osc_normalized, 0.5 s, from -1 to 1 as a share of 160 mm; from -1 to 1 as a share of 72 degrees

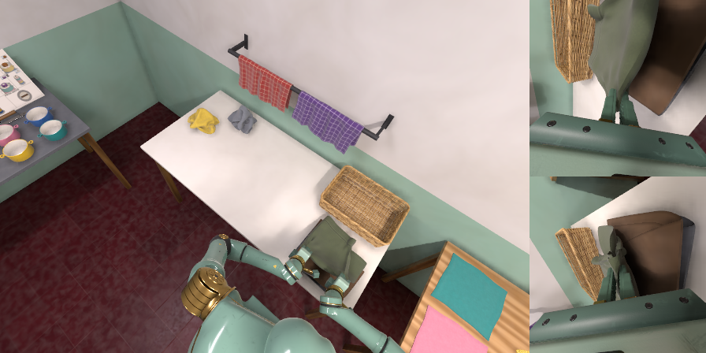R 464 -89 117, 75 0 -66, -66 0 -75, 8. L 459 93 114, 75 0 -66, -66 1 -75, 8. Base. Camera 52 89 1288, 42 29 -86, 64 -77 6

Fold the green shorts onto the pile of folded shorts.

[-0.129, 0.026, -0.158, 0.001, -0.022, 0.003, 0.91, -0.134, 0.026, -0.154, -0.002, -0.020, 0.003, 0.93, 0.000, 0.000, 0.000]
